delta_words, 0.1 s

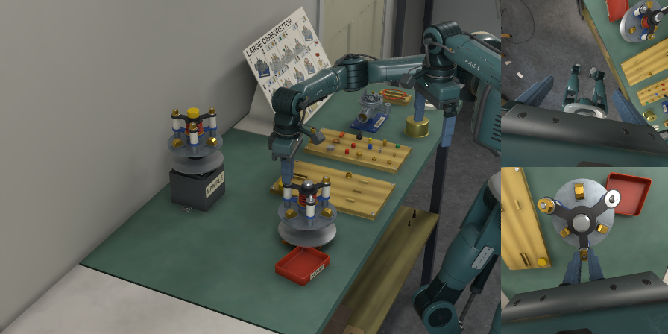R 72 1027 1643, 0 100 -1, -33 0 -94, 14. L 377 806 1477, 0 100 0, -30 0 96, 110. Base. Camera 1198, -1 52 85, 100 2 0

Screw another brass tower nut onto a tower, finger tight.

R down 1 cw 30 close 6 L right 0 B500500500
